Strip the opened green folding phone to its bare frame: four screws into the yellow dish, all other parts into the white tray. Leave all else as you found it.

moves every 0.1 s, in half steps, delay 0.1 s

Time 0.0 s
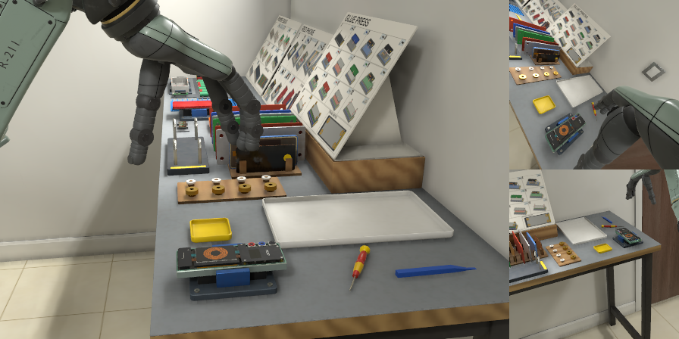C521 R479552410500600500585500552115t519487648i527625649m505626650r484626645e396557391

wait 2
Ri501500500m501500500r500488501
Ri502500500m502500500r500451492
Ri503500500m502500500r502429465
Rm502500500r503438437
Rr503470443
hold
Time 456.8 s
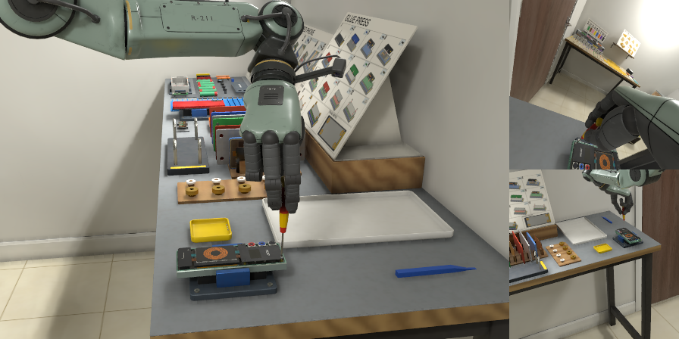C521 R509576420503599488490489401001t522545649i531567651m508562649r486551569e429509427

R494504498500448500500
R494504498500448500500
R496504498500442500500
R494504498498432500500
R492504496498424498500
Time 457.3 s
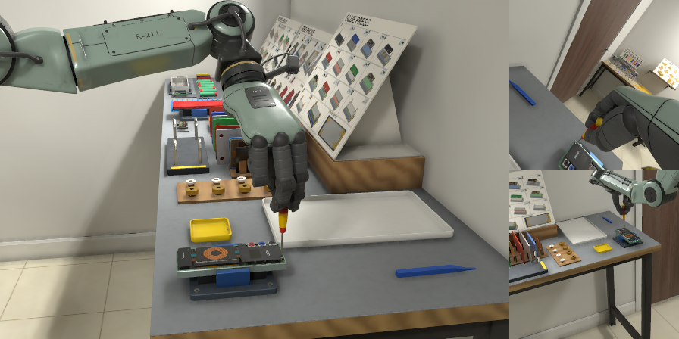C521 R508576420508599492540489409001t522545649i531567651m508562649r486551569e410524420

R494504494500426498500
R494504494500432500500
R496504494502436500500
R498504494502438498500
R498504496500440498500
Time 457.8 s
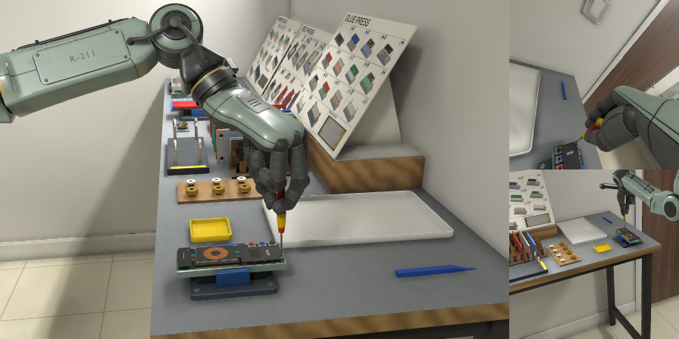C521 R507576419511599498587489453001t522545649i531567651m508562649r486551569e392534409

R498504496500444500500
R498506494502448500500
R500504494502448500500
R500504496500446500500
R500506496500446500500
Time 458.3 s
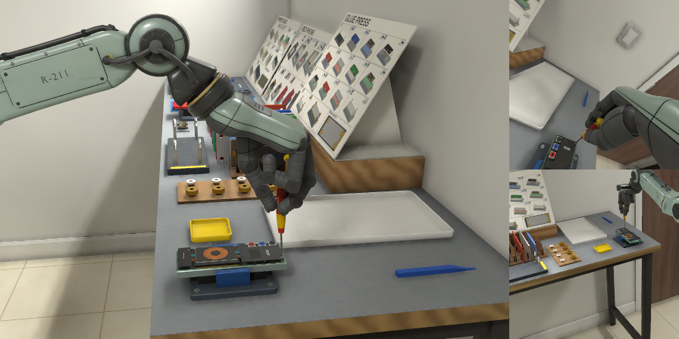C521 R507576418511599504599489502001t522545649i531567651m508562649r486551569e387536403

R500504494502448500500
R500504494502448500500
R502506496502444500500
R504504496500440500500
R504504496500438500500
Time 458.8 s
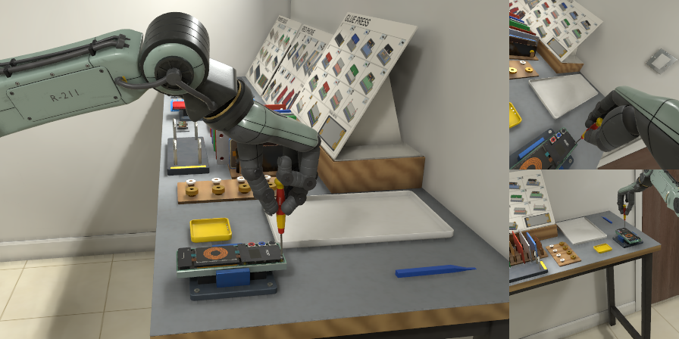C521 R508576418508599509585488551001t522545649i531567651m508562649r486551569e393534399

R504504496502436502500
R504504498502432502500
R504504498500430502500
R504504498500434502500
R504504498500444502500
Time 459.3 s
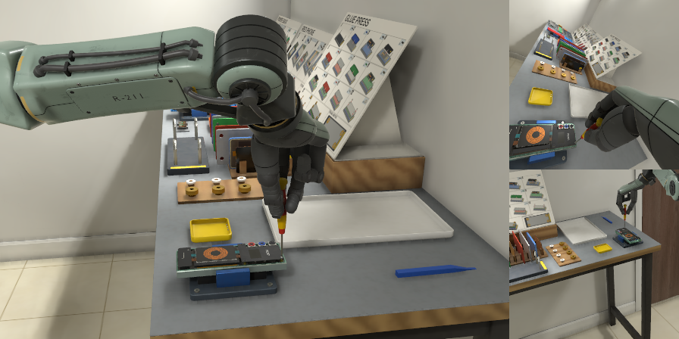C521 R509576417501599512539489591001t522545649i531567651m508562649r486551569e413524393

R504504500500452500500
R502504502500454500500
R502504502500454502500
R502504502500462502500
R502504500500470500500
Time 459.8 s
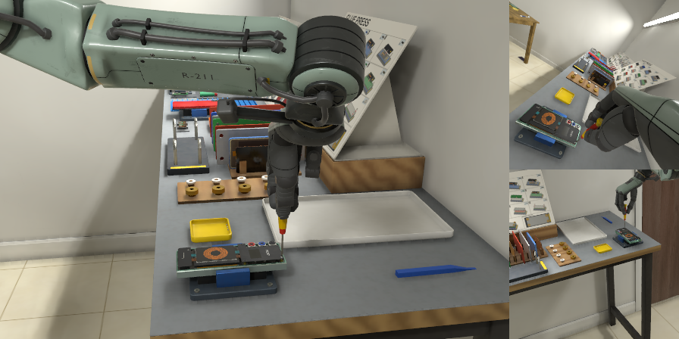C521 R510576417496599511496488599001t522545649i531567651m508562649r486551569e433509391

R500504500500474500500
R500504502500476502500
R500504502500482500500
R500504502498490500500t501505498m500501500
R500500500498500500500t500504498i499494498r500500501
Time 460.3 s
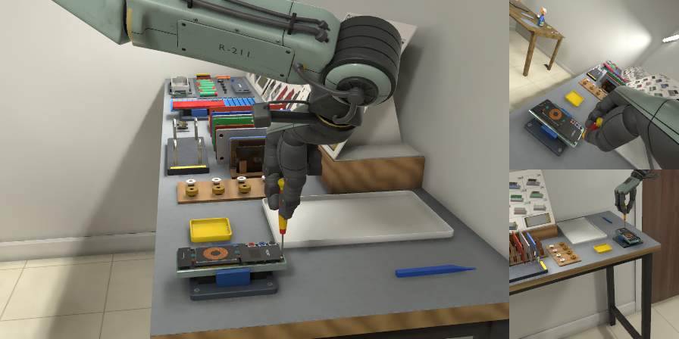C521 R510576417494599511475488596001t522545649i531567651m508562649r486551569e446493391

R500494500500510500500t500505498
R498490500500518500500
R496492500500526500500t501506498i498494498
R496496500500532500500m500499500r500500499
R496496500500534500500
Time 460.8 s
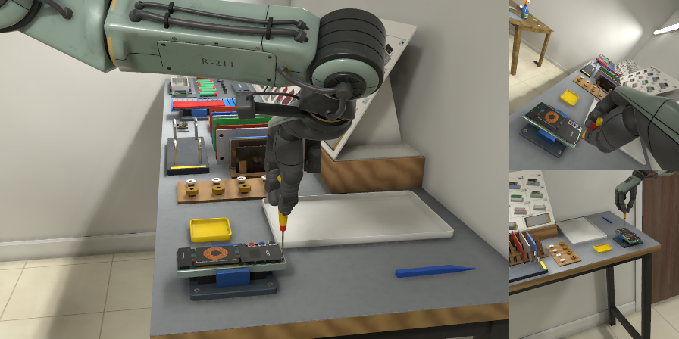C521 R509574417495599511490489599001t522545648i532567651m508563649r486551570e438503391

R496498500500536500500t501506499
R496498500502536500500
R496496500502540500500
R496496500500550498500
R494498502500556498500
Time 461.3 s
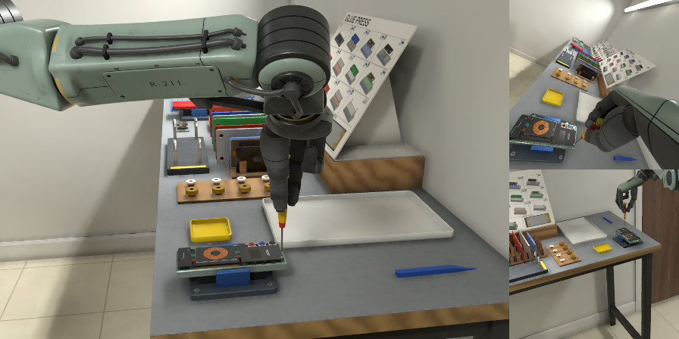C521 R509573417499599512527489596001t522545649i532567651m508563649r486551569e423517391

R494496502500558500500
R494496502500560500500
R496500504500564498500
R496502504498566498500
R496500504498564500500
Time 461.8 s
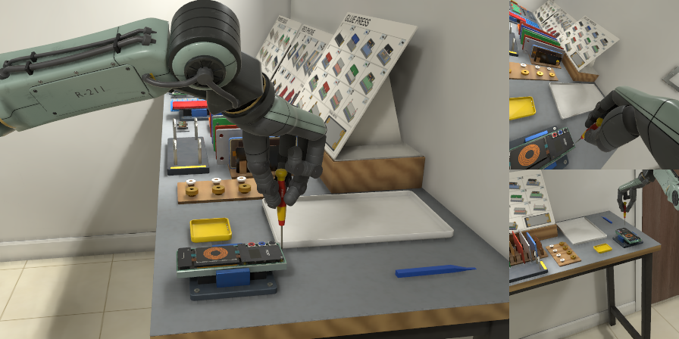C521 R508572417506599511575488565001t522545649i532567651m508563649r486551569e402530396

R496500504500560500500
R498502504500556498500
R500502504498554498500
R498500504498554500500
R498502506498552500500
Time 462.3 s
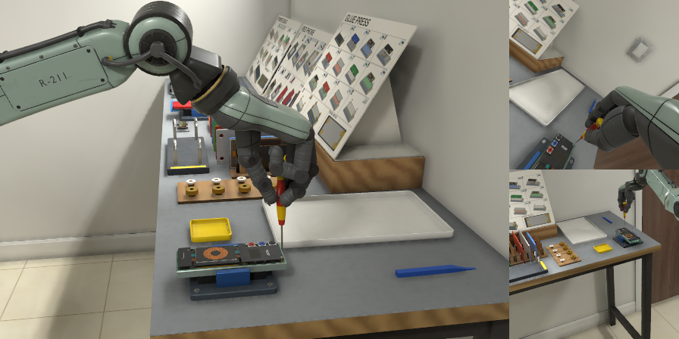C521 R507572418511599506598488515001t522545649i532567651m508563649r486551569e388535401

R500502506498552500500
R500502504498554500500
R500500504498554500500
R502502506498556502500
R502502506498560502500
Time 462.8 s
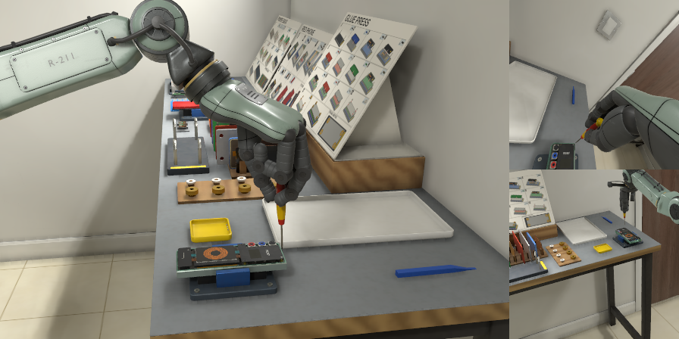C521 R507572419513599500593488464001t522545649i532567651m508563649r486551569e387535406

R502500506498564502500
R504500506498566502500
R504500506498568502500
R504500506498572502500
R506500504498574502500
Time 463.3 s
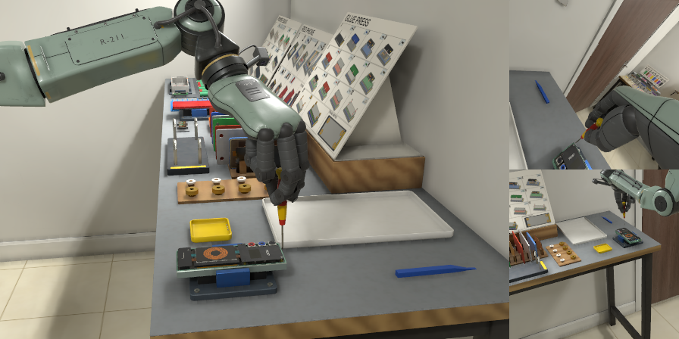C521 R508572420511599493554489417001t522545649i532567651m508563649r486551569e400530415

R506500504500568504500
R504500504500558504500
R504498502500552502500
R502498500500550502500
R502498500500546502500
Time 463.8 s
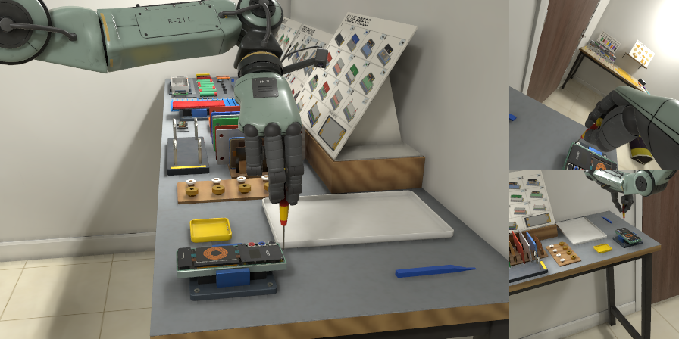C521 R509573420505599489499489401001t522545649i532567651m508563649r486551569e420516425

R504502500500540502500
R502502500500526502500
hold
Rt501505498m500501500
Rt500504499r500500501
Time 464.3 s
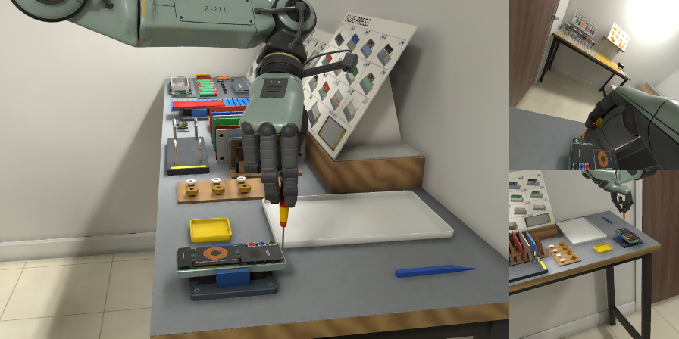C521 R509573420501599488474488404001t522545649i532567651m508563649r486551569e433504428

Rr500499502
hold
hold
R500504500
R500512500
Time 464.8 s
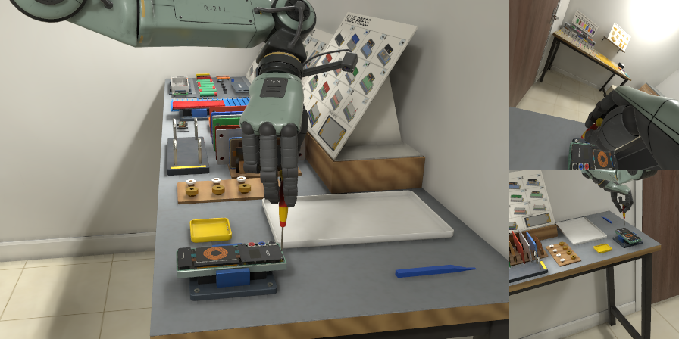C521 R509573420501599488474489404001t521545649i531567651m508563649r486550571e433504428

R500514500502502500500
R500512500
R502506500500500500500
R500504500
Rt501505498
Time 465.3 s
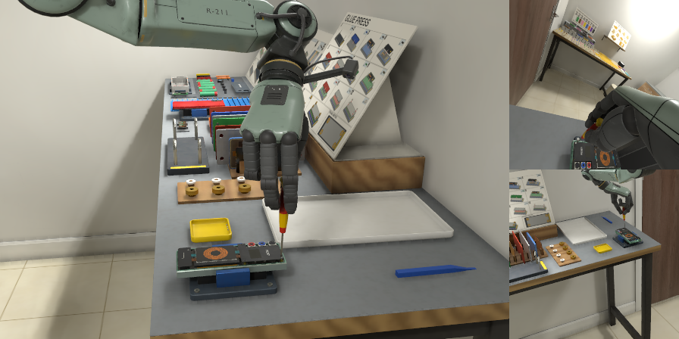C521 R509576420501599488474489404001t521545649i531567651m508563649r486550571e435502428

hold
Rt502506498i498493498m500499500r500501499
hold
Rr500501498
Rm500501501
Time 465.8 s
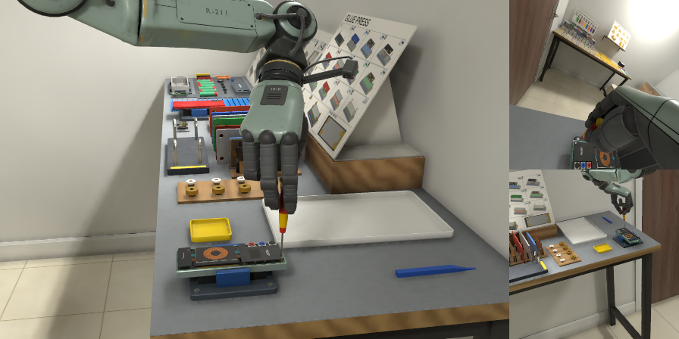C521 R509576420501599488474489404001t522545648i531566651m508562649r486551570e434502428

hold
R500496500
R500488500
R500486500t501504499i499495498
R500490500r500499501
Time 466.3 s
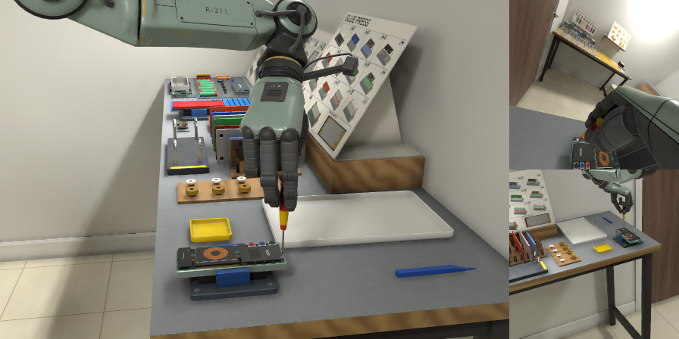C521 R509574420501599488474489404001t522545648i531567651m508563650r486551569e434503428

R500494500r500499502
hold
hold
R500504500500500502500
R500506498500500504500
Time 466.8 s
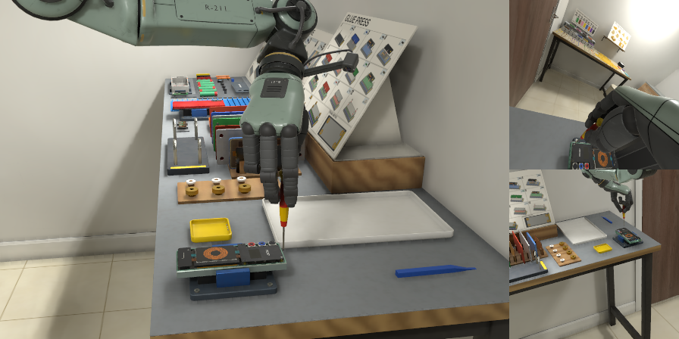C521 R509573420501599488474489404001t521544649i532567651m508563650r486550571e434503428

R500508498
R500510500
R500510500
R500508500
hold
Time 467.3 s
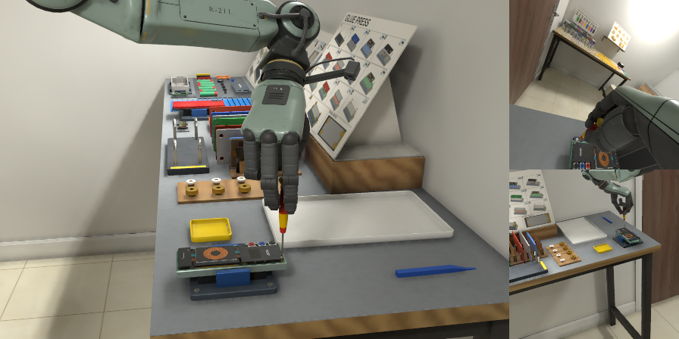C521 R509576420499599488474488404001t521544649i532567651m508563650r486550571e436501428

R498504502t501505499i498494498
Rt501506499
R500504500t501506498r500500499
Rr500501499
hold
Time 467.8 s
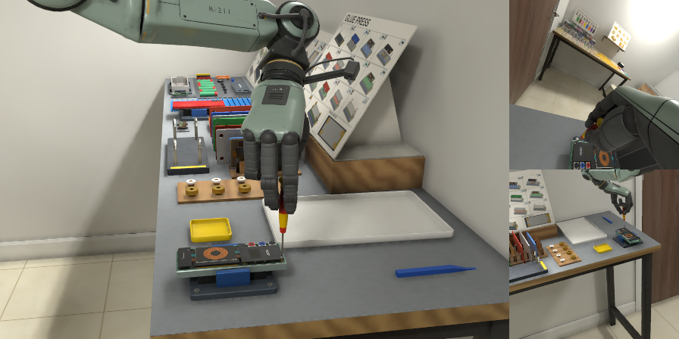C521 R509576420499599488474488404001t521545649i531567651m508563650r486550571e436501428

R498504500500498502500r500501499
R498504500500484502500
R498504500500470500500
R496504500500462500500
R494504500500456500500
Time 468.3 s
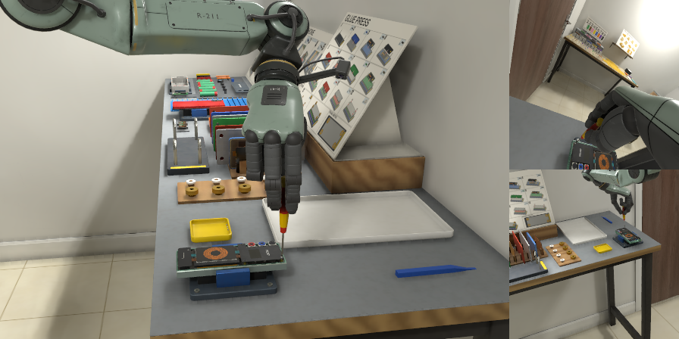C521 R509576420500599488489488401001t521545648i531567651m508563649r486551570e431506427

R494504498500450500500
R494504498500448500500
R494506498500446498500
R494504498500438498500
R494504496500430500500
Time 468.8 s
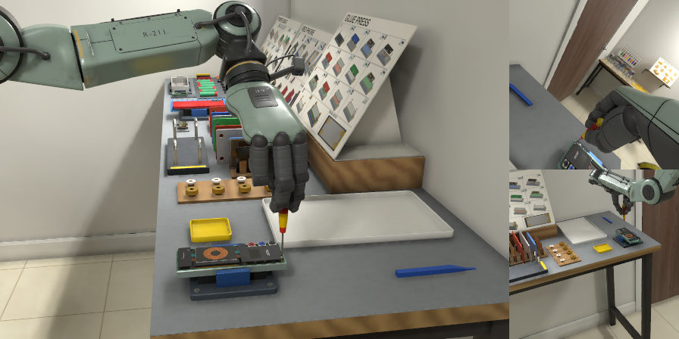C521 R509576420506599490536489408001t521545648i531567651m508563649r486551570e412523421

R494504496500426500500
R494504496500430498500
R496504494500432498500
R496506494500434500500
R496506496500440500500
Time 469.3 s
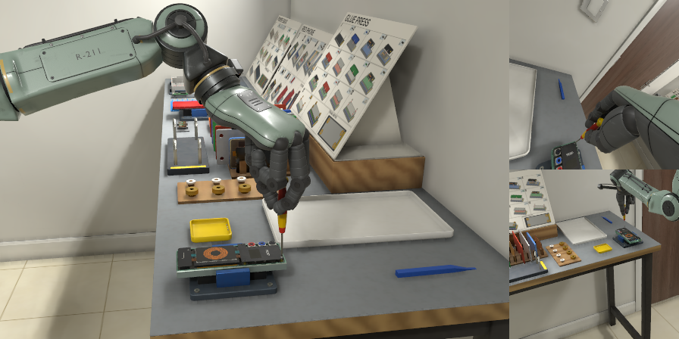C521 R508576419511599495586489450001t521545648i531567651m508563649r486551570e393533410

R498506496502444498500
R498506496502446498500
R498504494500448500500
R498504494500448500500
R500506496502446500500
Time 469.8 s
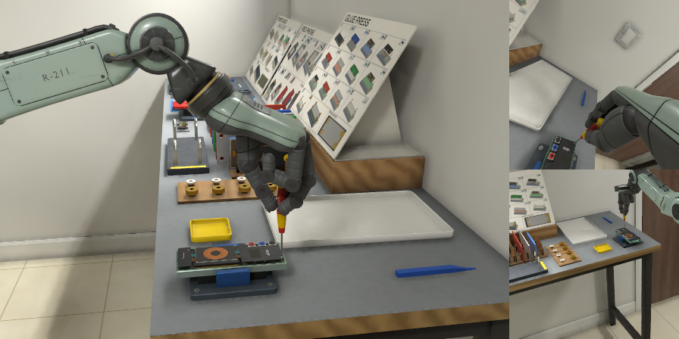C521 R508576418512599501599488499001t521545648i531567651m508563650r486551570e386536404

R500506496502446500500
R500504494500448502500
R502504496500446502500
R504506496502442500500
R502504496502440500500
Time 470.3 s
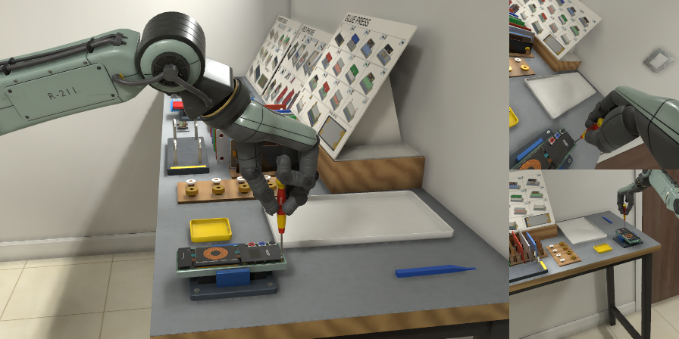C521 R508576418510599507587488548001t521545648i531567651m508563650r486551570e392534399

R502504496502438502500
R504504496500434502500
R504504498500430502500
R504504500500430502500
R504504498500438502500
